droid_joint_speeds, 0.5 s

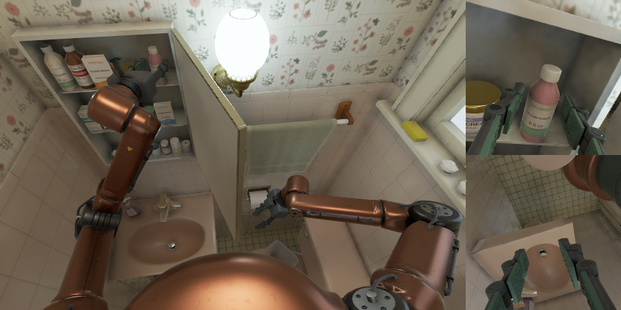R joints 41 65 -69 124 70 -53 -25, 436 -167 667, 3 43 -90, -100 1 -3, 46. L joints 56 24 -16 117 11 -85 32, 717 145 1231, 97 -18 -18, -19 -98 0, 54. Torso joints 694. Camera 57 -10 1596, 62 -8 -78, -12 -99 0

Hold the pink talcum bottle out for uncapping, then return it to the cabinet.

[0.00, 0.00, 0.00, 0.00, 0.00, 0.00, 0.00, 0.67, 0.01, -0.01, -0.01, -0.06, 0.00, 0.04, -0.01, 0.90, 0.000]
